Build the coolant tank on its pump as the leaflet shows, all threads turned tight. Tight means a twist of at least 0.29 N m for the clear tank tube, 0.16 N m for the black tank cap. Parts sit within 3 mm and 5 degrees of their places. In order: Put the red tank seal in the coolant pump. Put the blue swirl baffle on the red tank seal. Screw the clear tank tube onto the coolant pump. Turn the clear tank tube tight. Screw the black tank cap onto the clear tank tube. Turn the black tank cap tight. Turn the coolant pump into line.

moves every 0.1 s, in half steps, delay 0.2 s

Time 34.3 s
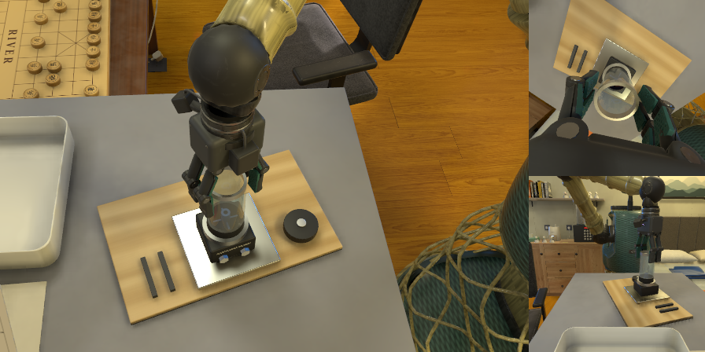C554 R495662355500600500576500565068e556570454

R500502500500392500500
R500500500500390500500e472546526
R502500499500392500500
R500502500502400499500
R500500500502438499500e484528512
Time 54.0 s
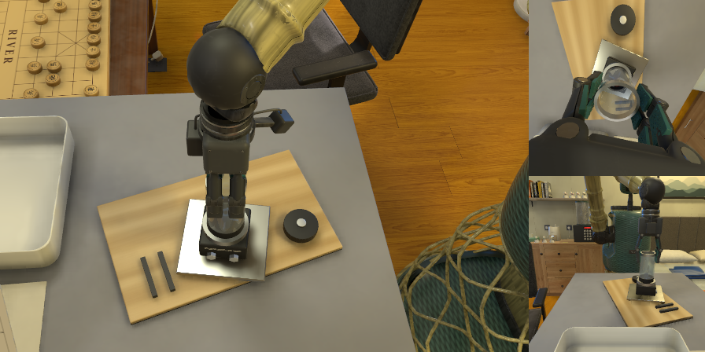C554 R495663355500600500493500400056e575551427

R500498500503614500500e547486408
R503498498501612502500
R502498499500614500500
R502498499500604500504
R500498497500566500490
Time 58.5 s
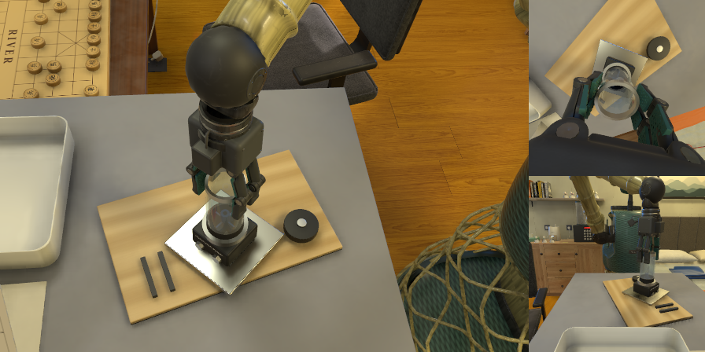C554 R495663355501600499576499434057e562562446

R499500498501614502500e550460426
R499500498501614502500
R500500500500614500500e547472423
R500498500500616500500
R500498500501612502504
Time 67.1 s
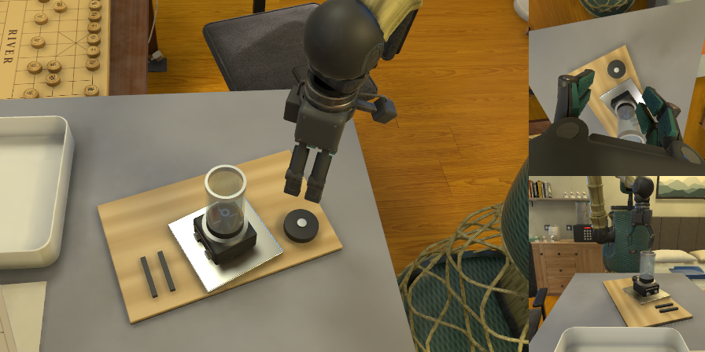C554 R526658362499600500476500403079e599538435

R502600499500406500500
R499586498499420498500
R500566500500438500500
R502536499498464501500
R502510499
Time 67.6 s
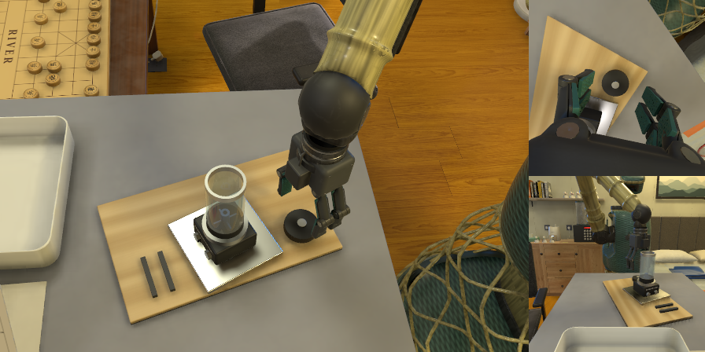C554 R528684362500600500560500420079e574552445

hold
hold
R496514498
R493530498
R493534498e479514485
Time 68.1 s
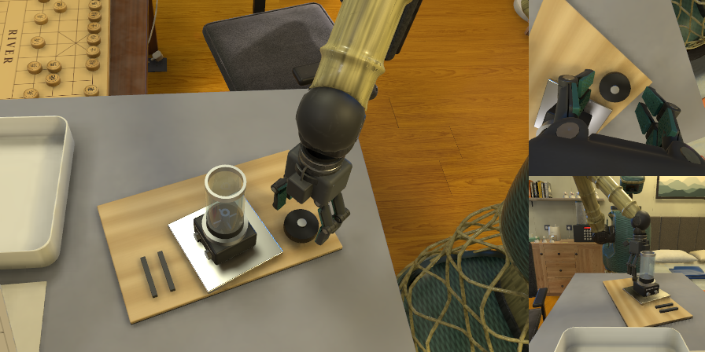C554 R527689362500600500572500430079e570555446

R497528500e483512490
R501514502
hold
hold
hold
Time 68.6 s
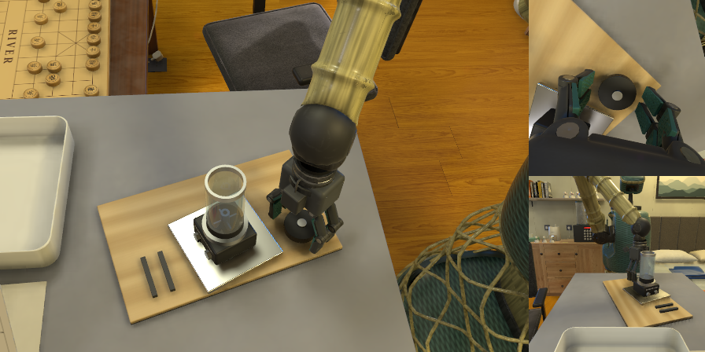C554 R526696362500600500572500430079e566558443

R500500500500500500472
hold
hold
hold
hold
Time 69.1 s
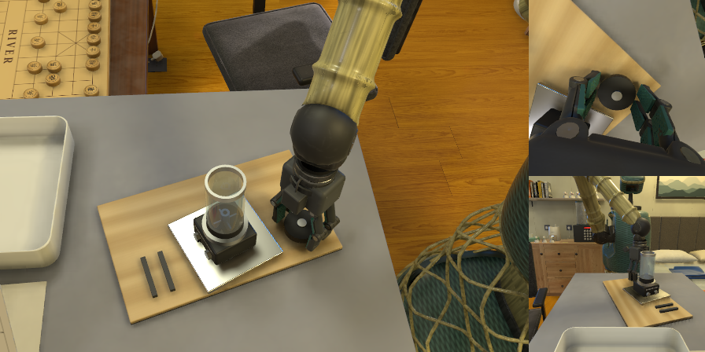C554 R526696362500600500572500430056e566558443

hold
R502500499500500500493
R500500500500500500504
hold
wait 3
R500468500500480500500
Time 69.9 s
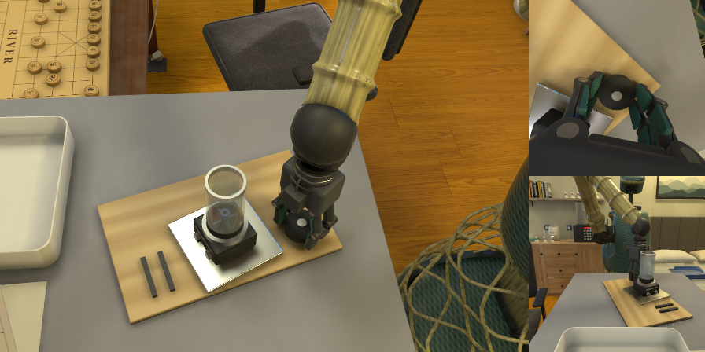C554 R526696362500600500572500430055e567558443

R500434500500456500500
R500412500500428500500e501516579
R499404498500408500500e493528588
R497398500502398499500e490534584
R498398501503396500500e488536571
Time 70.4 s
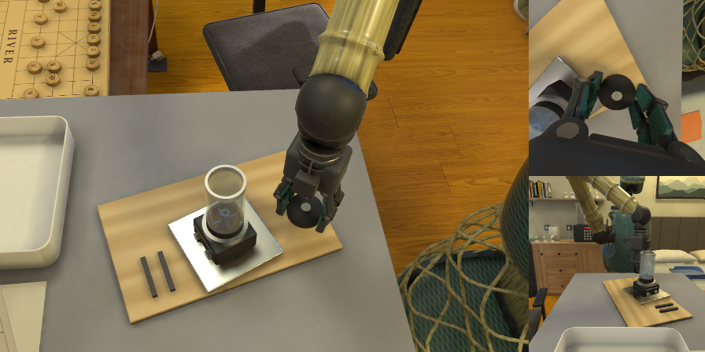C554 R527681362500600499594500465055e568559454

R496402498500396500500e486536558
R488410497502396499500e479536543
R474426495502398499500e470540527
R460444490500400500500e462544513
R443464487500402500500e452548498
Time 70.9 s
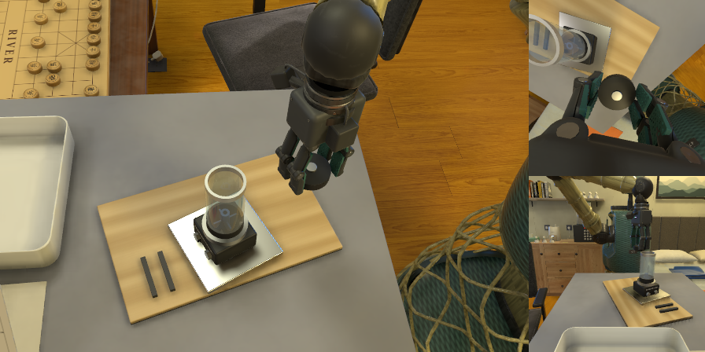C554 R525654362500600500581500559055e564568472

R431478484502406499500e446550488
R419490481501406502500e443552477
R413500480501406502500e444554472
R421504481500418500500e453548473
R439506485500438500500e466536478
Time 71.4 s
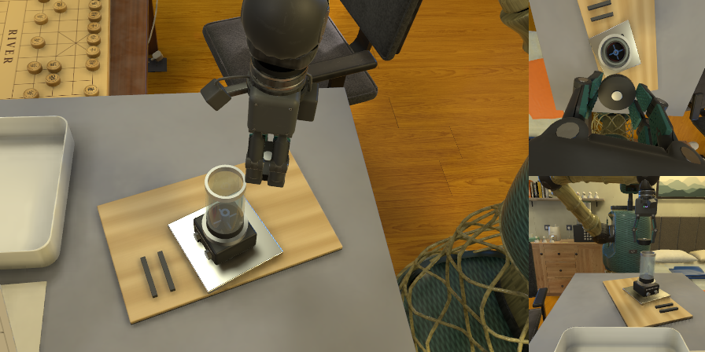C554 R507647357500600500503500600055e552581471

R463510490500460503500e479524485
R486514495500482503500
R499512498
hold
hold
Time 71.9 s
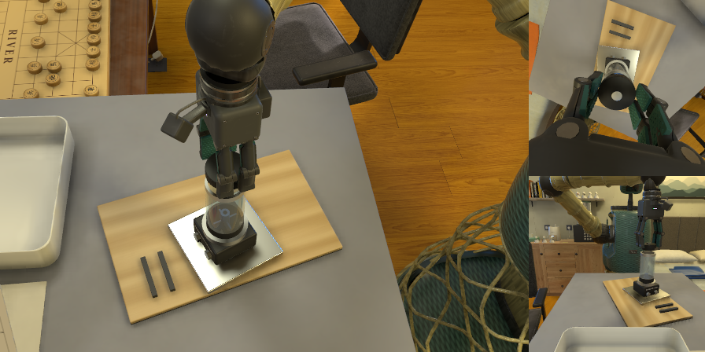C554 R496649355500600500462500593055e543590467

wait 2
R499504498
R499510498
R500512500
R500510500
R500506500
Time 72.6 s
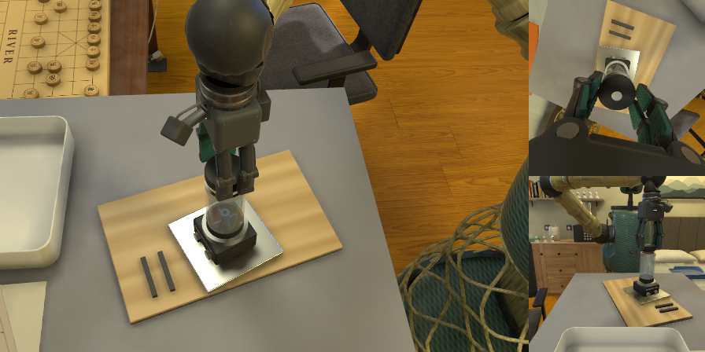C554 R495651355500600500462500593055e543590466

R502506499
hold
hold
R500500500500546500500
R500500500500592500500e516468488
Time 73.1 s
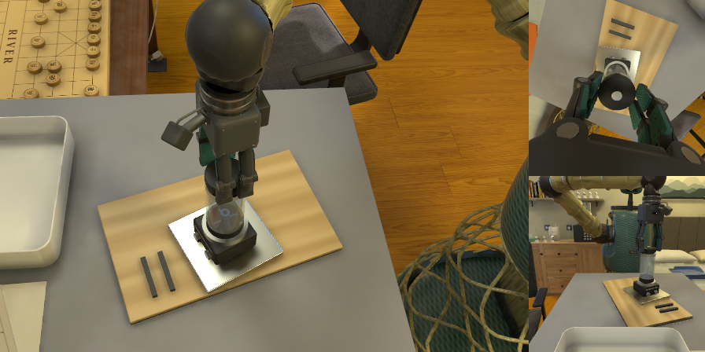C554 R495653355500600500462500593056e543591467

R500500500500608500500
R500500500500610500500
R499500498500610500500e526458481
R499500498500610500500
R499500498500608500500e529456476
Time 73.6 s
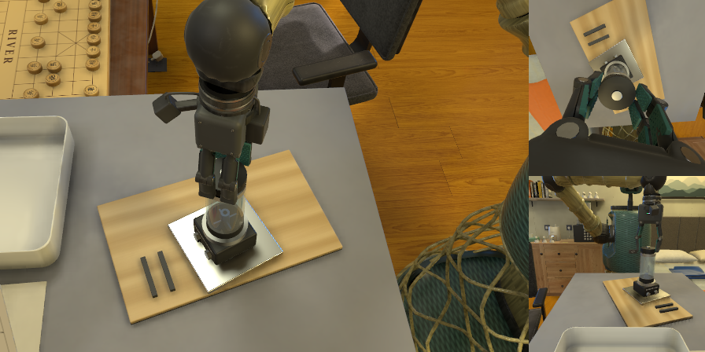C554 R495653355500600500536500593055e548582463

R499500498501608502500
R499500498501608502500e535454469
R499500498501610502500
R499500498501610502500
R499500498501610502500e539452459
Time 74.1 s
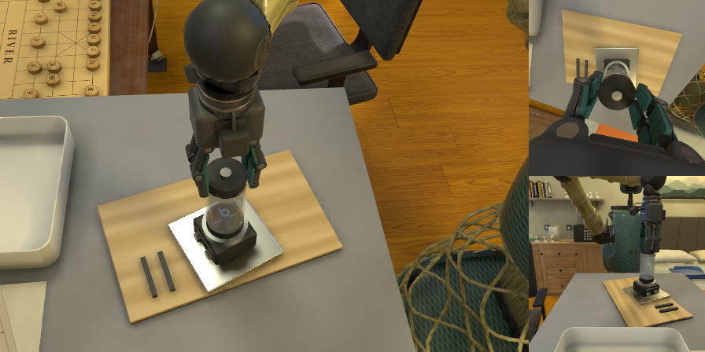C554 R495653355500600500599500516055e556571457

R499500498501608502500
R499500498501608502500
R499500498501608502500e544458442
R499500498501610502500
R499500498500608500500
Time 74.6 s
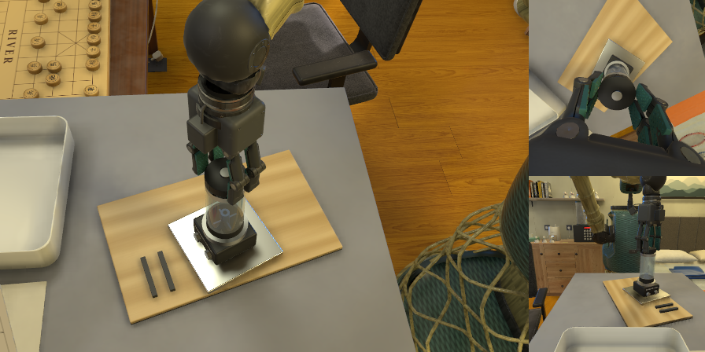C554 R495653355500600500564500423055e567558445

R499500498501608502500
R499500498503610500500e547468423
R499500498503610500500
R499500498503608500500
R499500498503608500500e547484413
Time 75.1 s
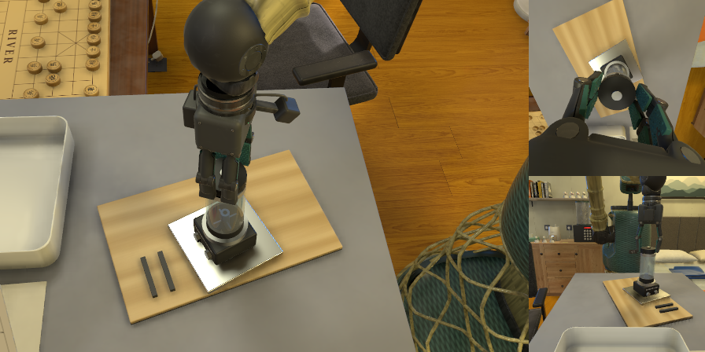C554 R495653355500600499475500403055e579548427

R499500498503608500500
R499500498503600500512
R499498498503562500500
R500500497503522500500
hold
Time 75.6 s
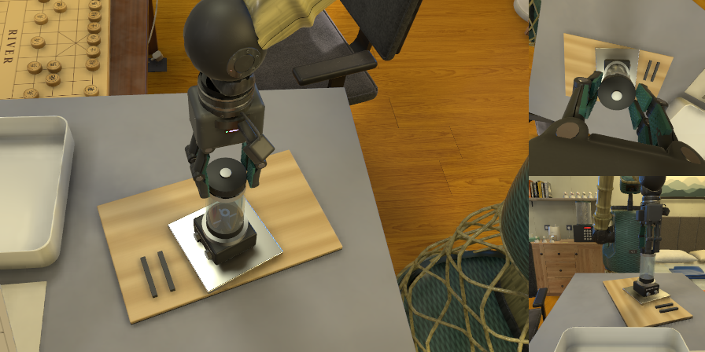C554 R495653355500600499404500471056e592544404

R501500502502492499500
R502500499500452500500e478502544
R502500499500412500500
R500500503499394498500
R500500500499390498500e449514590
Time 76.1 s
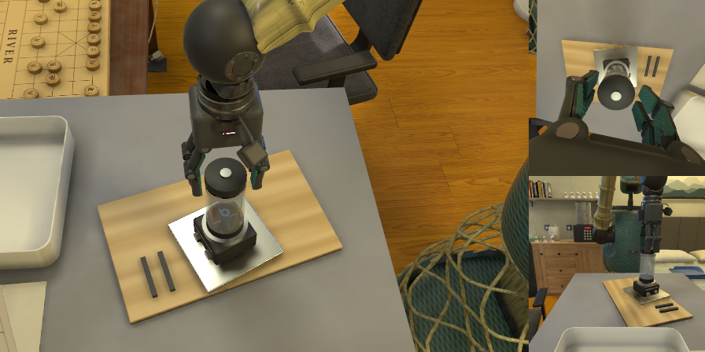C554 R494653355500600500401500483068e592544405

R500500497500392500500
R500500500500392500500e451526581
R500500500500392500500
R498500501500392500500
R500500500499392498500e451538571
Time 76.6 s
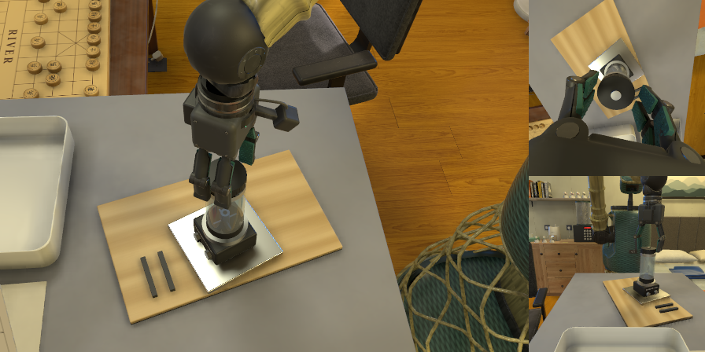C554 R495653355500600500472500404068e579548427

R502500499499392498500
R500502500500392500500e452546563
R502502499500392500500
R502500499500392500500
R500500500500392500500e459548545
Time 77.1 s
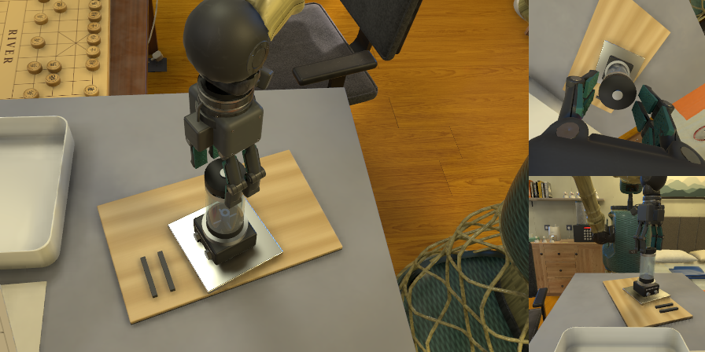C554 R495653355500600500568500427068e566559446

R500500500502390499500
R500502500502390499500e460550537
R502500499499392498500
R502500499499392498500
R500500500500392500500e469546525
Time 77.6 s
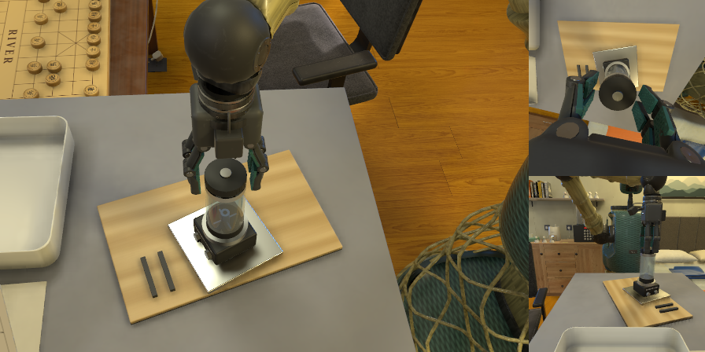C554 R495653355500600500599500512068e555572457

R502500499500392500500
R502502499500392500500e471546519
R500502500502392499500
R500500500502392499500e475544513
R502500499500398500500
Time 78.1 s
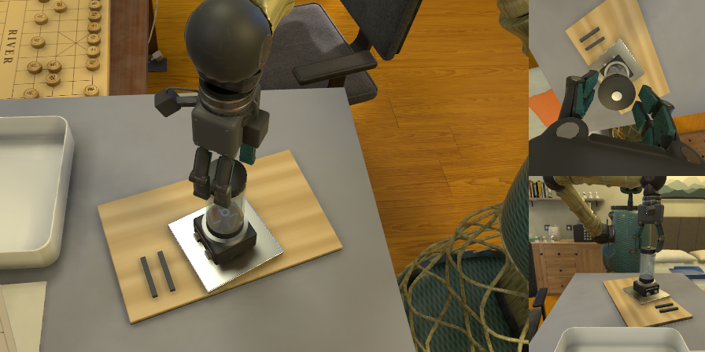C554 R495653355500600500530500595068e547584464

R502500499500438500500
R500500500500478500500
hold
R502500499500502500483
hold
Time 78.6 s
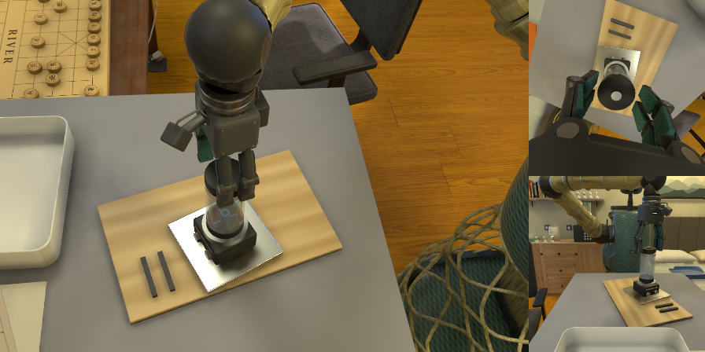C554 R495653355500600500462500593068e542592467

hold
hold
R500500500500508500500
R500500500500546500493e505488496
R500500500500586500504
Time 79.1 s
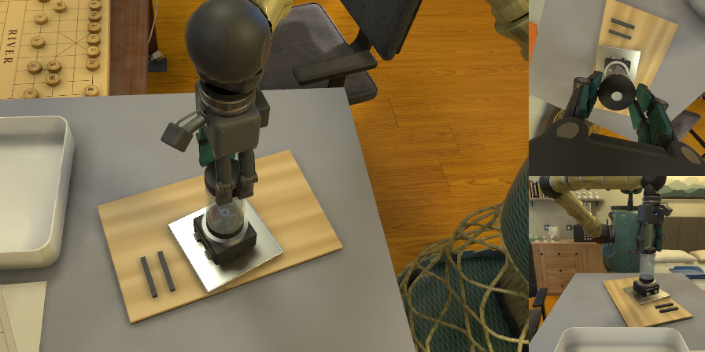C554 R495653355500600500462500593056e543591467

R500500500500606500500
R500500500500610500500e525460484
R500500500500610500500
R500500500500608500500e526458481
R499500498501608502500
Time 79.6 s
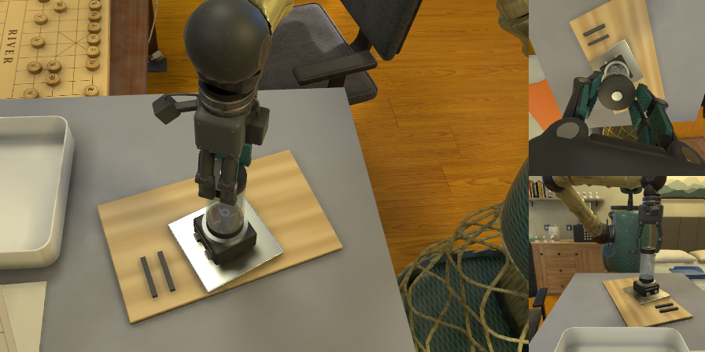C554 R495653355500600500527500596056e547584464

R499500498501608502500e533454473
R499500498501610502500
R499500498501610502500e535452467
R499500498501608502500
R499500498501608502500
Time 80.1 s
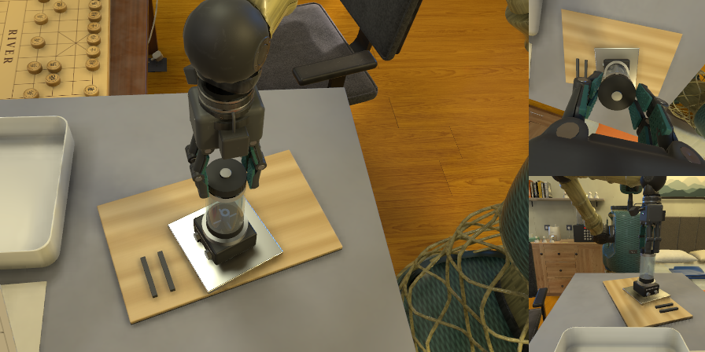C554 R495653355501600500599499516056e555571457

R499500498501610502500e543452453
R499500498501610502500
R499500498501610502500
R499498498501608502500e545458439
R499498498501608502500
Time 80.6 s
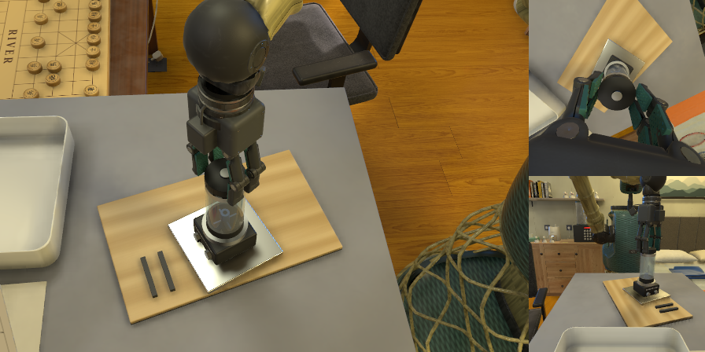C554 R495653355501600500563499423056e566559445

R499498498501608502500
R499498498503608500500e548468424
R499498498503610500500
R499498498503608500500
R499498498503608500500e547482413
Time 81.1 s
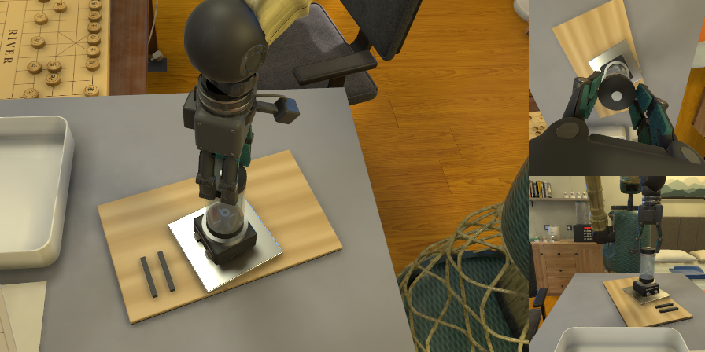C554 R495653355500600499466499406056e579548428

R499498498503610500500
R499498498503600500512
R499498498503562500500
hold
R501502502502502499500
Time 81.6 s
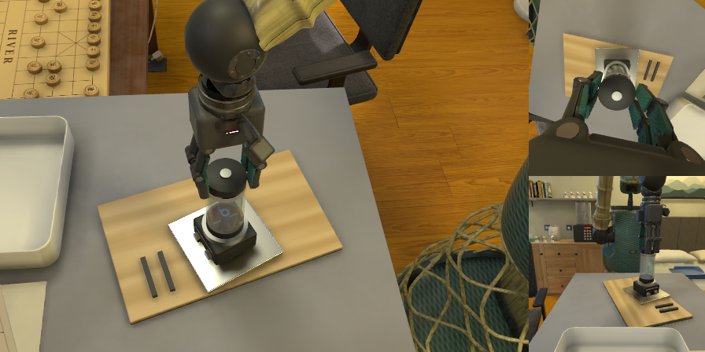C554 R494653355500600499402499480061e592544405

hold
hold
hold
hold
R500502500500454500500e477502547
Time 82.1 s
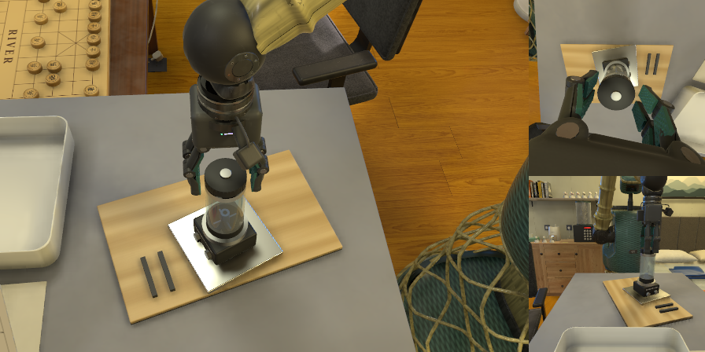C554 R494653355500600500401500489068e593544402

R500502500500408500500
R498502504499392498500
R498500501499392498500
R500498497500392500500e451520586
R502498499500392500500
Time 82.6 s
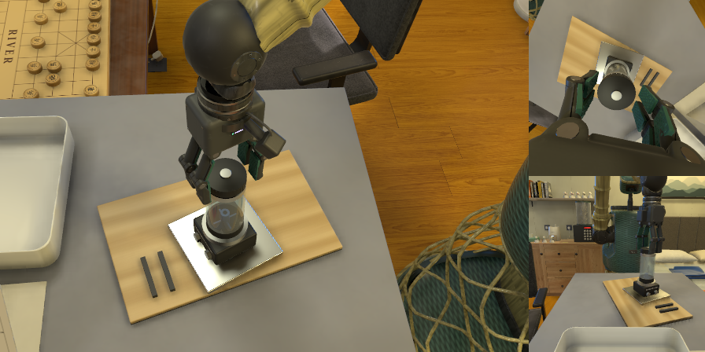C554 R494654355500600500415500447068e586545415

R501500502499392498500
R500500500499392498500e452536573
R500500497500392500500
R500500500500392500500e453542565
R502500499500394500500
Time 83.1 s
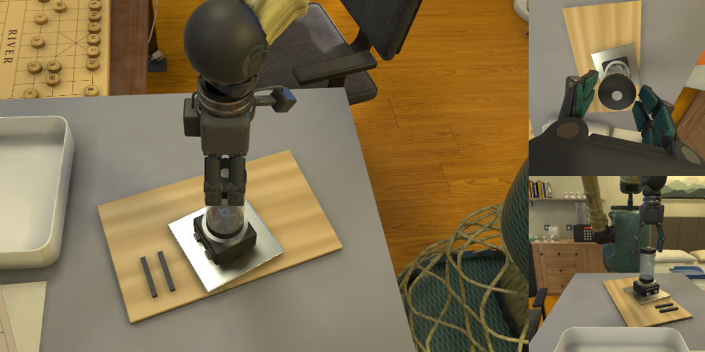C554 R495653355500600500513500401068e573553436

R500502500499392498500e453548555
R502500499499392498500
R500500500500392500500e459548545
R502500499500392500500
R502502499500392500500e463548535
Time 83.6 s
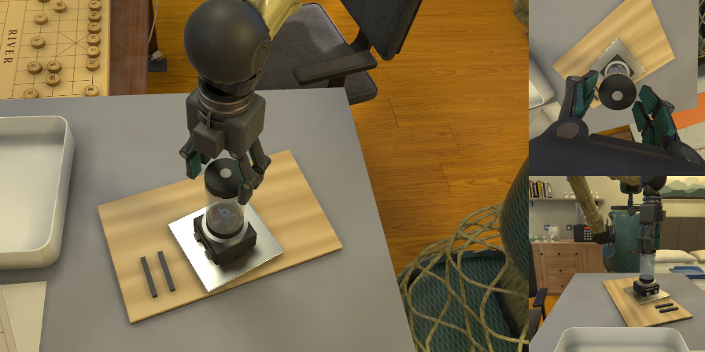C554 R495653355500600500592500460068e561564452

R500500500500394500500
R500500500502394499500e466548528
R502500499502392499500
R500502497500392500500e471546521
R502500499500392500500
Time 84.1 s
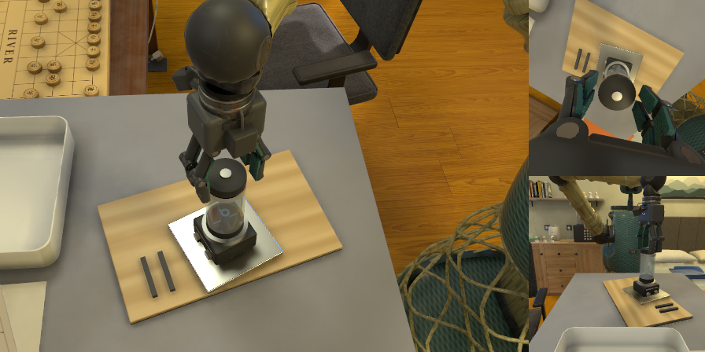C554 R495653355500600500581500558068e551577461

R500500500502392499500e473544517
R502500499502392499500
R502502499500400500500e480538513
R502500499500438500500
R500500500500478500500
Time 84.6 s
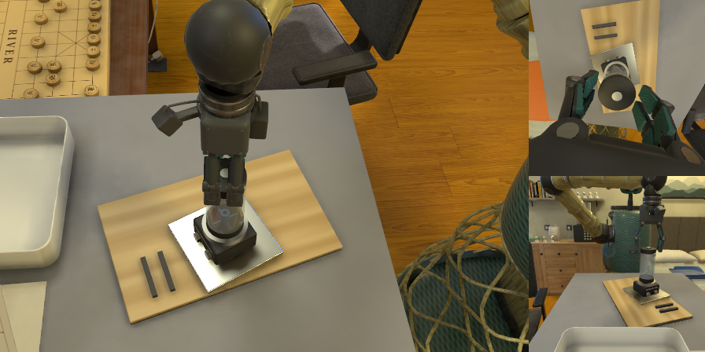C554 R495653355500600500491500600068e543589466

hold
R502498499500502500482
hold
hold
hold
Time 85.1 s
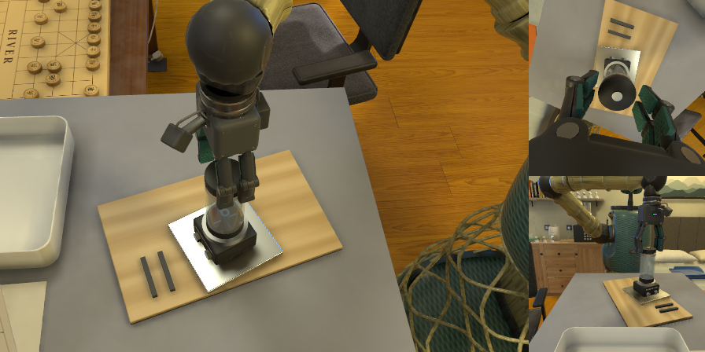C554 R495653355500600500464500593068e542592467

R502500499500508500500
R500500500500546500494
R499502498500586500500e514472489
R499502498500606500500
R499502498498608501500e522462486
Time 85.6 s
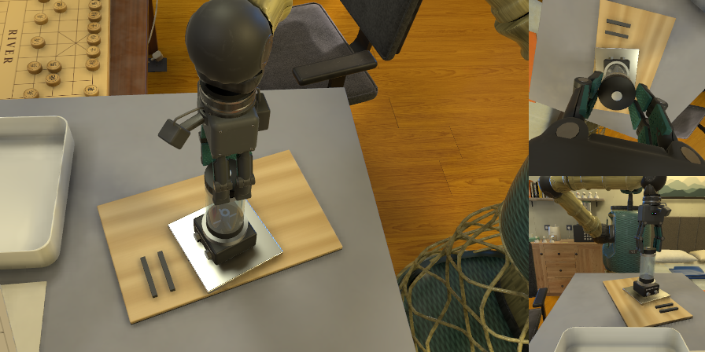C554 R495653355500600500478500598055e543590466

R499502498498608501500
R499502498498608501500
R499502498498608501500e530458480
R499502498500608503500
R499502498501608502500e533454473
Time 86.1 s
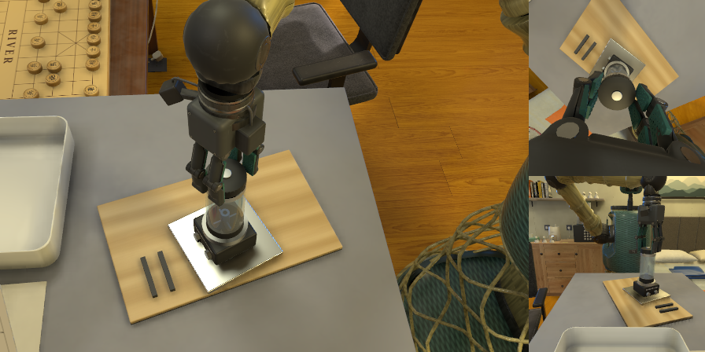C554 R495653355501600500572500570055e550579461

R499502498501608502500
R499502498500608503500
R499502498501610502500e539454461
R499502498501608502500
R499502498501608502500
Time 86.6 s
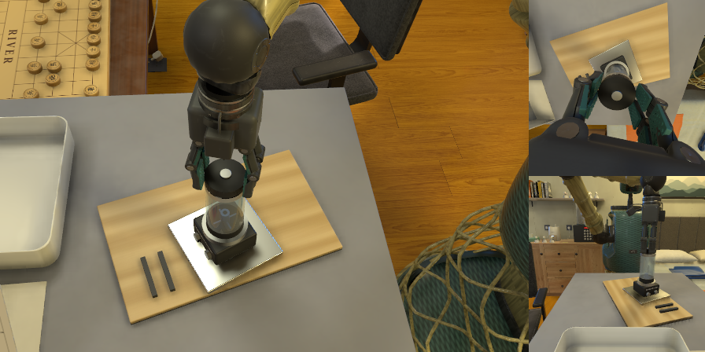C554 R495653355501600500596499473055e559566453

R499502498501608502500e544456445
R499502498501608502500
R499502498501606502500
R499502498503608500500e545464429
R499502498503608500500
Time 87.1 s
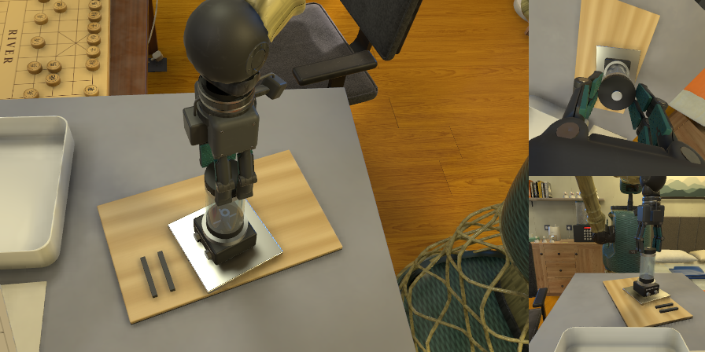C554 R495653355500600499526499403055e570555440

R499502498503608500500
R499502498503610500500
R499502498503608500500e545482417
R499502498503606500500
R499502498502600499512
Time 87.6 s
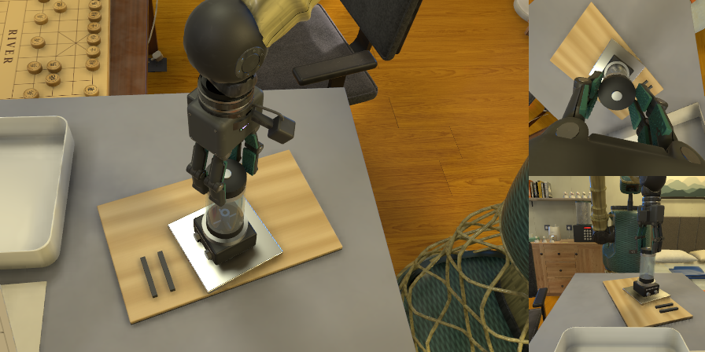C554 R495654355500600499430500429055e583546420

R499502498503562500500
R499502498503522500500
hold
R501500502502492499500
R502500499500454500500e478502541
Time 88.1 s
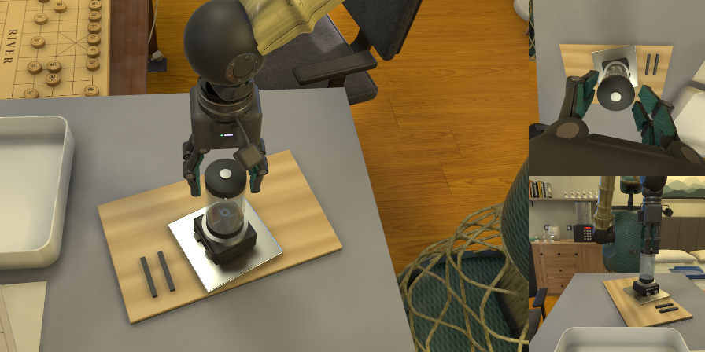C554 R494654355500600500401500490067e592544404

R502500499500412500500
R500500503500394500500
R498500501500392500500e450518587
R500500497500392500500
R500500500499392498500
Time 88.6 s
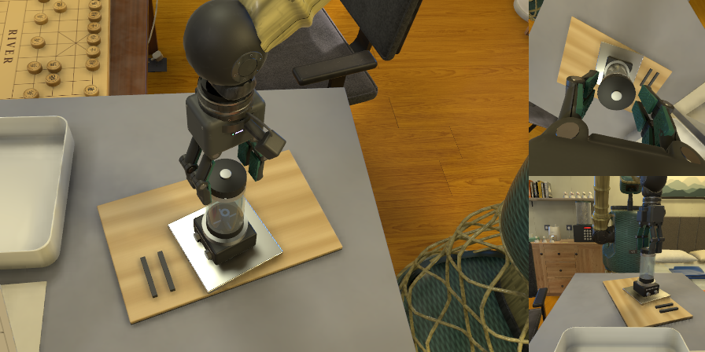C554 R494654355500600500421500439067e585545416

R501500502499390498500e450534577
R500498500500392500500
R500500500500394500500e452540566
R500500497500392500500
R500500500500392500500e453546557
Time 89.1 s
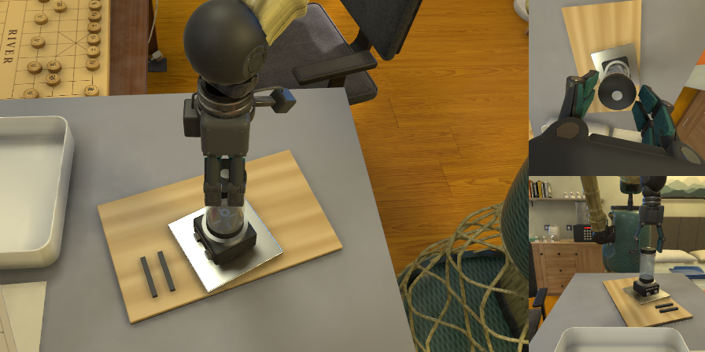C554 R495654355500600500502500400067e572553437

R502500499500392500500
R502500499500392500500
R502500499502392499500e458550544
R502500499502392499500
R498502501499392498500
